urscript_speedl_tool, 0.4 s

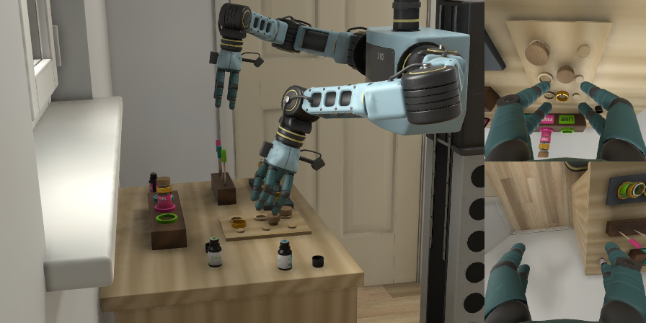R -59 320 1817, -17 99 -1, 7 0 -100, 112, tips 19 -66 131, 19 66 131, -19 66 131, -19 -66 131. L 35 462 1363, -37 93 -6, 15 0 -99, 43, tips 18 30 131, 19 -29 131, -19 -29 131, -19 29 131. Base. Camera 522, -1 26 96, 100 3 0

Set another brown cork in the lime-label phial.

speedl(in_tool([0.000, 0.000, 0.000, 0.00, 0.00, 0.00]), a=5) # right
rq_move(0) # right
set_thumb([0.000, 0.000, 0.000]) # right
set_index([0.000, 0.000, 0.000]) # right
set_middle([0.000, 0.000, 0.000]) # right
set_ring([0.000, 0.000, 0.000]) # right
speedl(in_tool([0.016, 0.001, 0.037, 0.01, 0.00, 0.02]), a=5) # left
rq_move(158) # left
set_thumb([0.000, 0.000, 0.000]) # left
set_index([0.000, 0.000, 0.000]) # left
set_middle([0.000, 0.000, 0.000]) # left
set_ring([0.000, 0.000, 0.000]) # left
set_base([0.000, 0.000, 0.000])
